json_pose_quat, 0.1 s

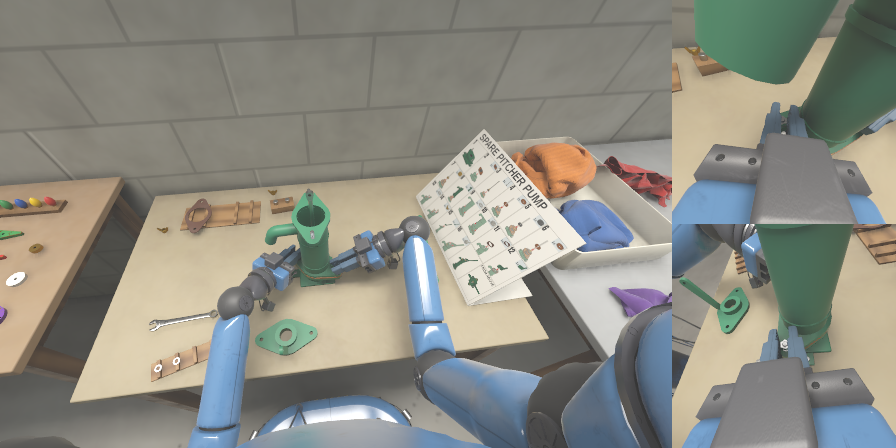R 479 -53 74, -8 88 -46, 100 9 0, 15. L 537 57 73, 77 -54 -34, -58 -82 0, 13. Base. Camera 106 -9 716, 63 -7 -78, -11 -99 0
{"right": {"position": [0.479, -0.053, 0.074], "rotation": [0.383, -0.578, -0.631, -0.348], "gripper": 0.015}, "left": {"position": [0.537, 0.057, 0.073], "rotation": [0.175, 0.781, -0.248, 0.546], "gripper": 0.013}, "base": [0.000, 0.000, 0.000]}

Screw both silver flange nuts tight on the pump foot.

{"right": {"position": [0.480, -0.053, 0.073], "rotation": [0.375, -0.589, -0.623, -0.351], "gripper": 0.011}, "left": {"position": [0.538, 0.058, 0.073], "rotation": [0.183, 0.777, -0.260, 0.543], "gripper": 0.009}}
